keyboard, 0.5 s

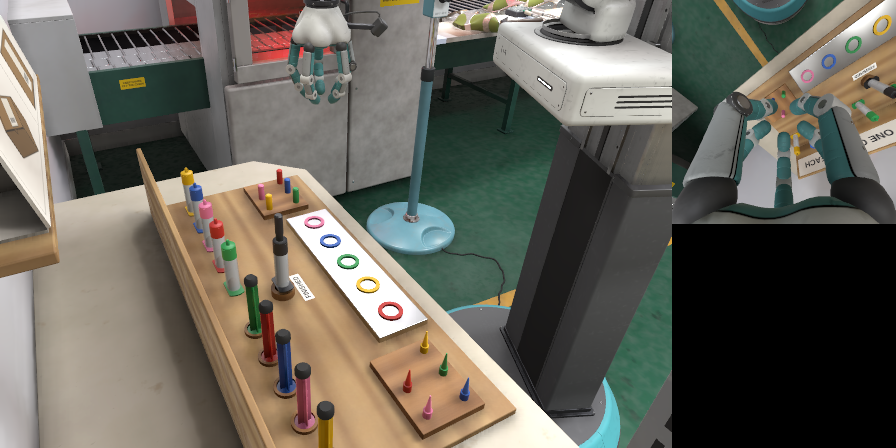R -22 319 897, 0 100 1, -89 0 -46, 36, tips 0 -26 147, 24 -8 146, 15 21 146, -15 21 146, -24 -8 146. Base. Camera 588, 1 56 83, 100 -1 0

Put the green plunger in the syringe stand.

> a22 f1 s81
